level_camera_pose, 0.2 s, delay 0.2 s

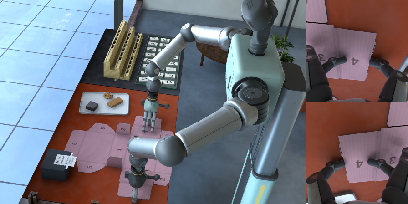R 87 1342 1590, -1 100 -7, -11 -7 -99, 51, tips 0 -36 129, 23 103 129, 0 32 131, -23 103 129. L 30 1342 1097, 1 100 7, -11 7 -99, 51, tips 0 37 128, 23 -101 130, 0 -32 130, -23 -101 130. Base. Camera 1344, 5 60 80, 100 -8 0
R522835647499600493489493401051t500500500i500500500m500500500r500500500 L507835524501600507489507401051t500500500i500500500m500500500r500500500 B500500500

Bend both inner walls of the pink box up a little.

R521830645498599484489484402038t500504501i500499501m500501500r500499501 L508830527502599516489516402039t500493502i500498499r500498499
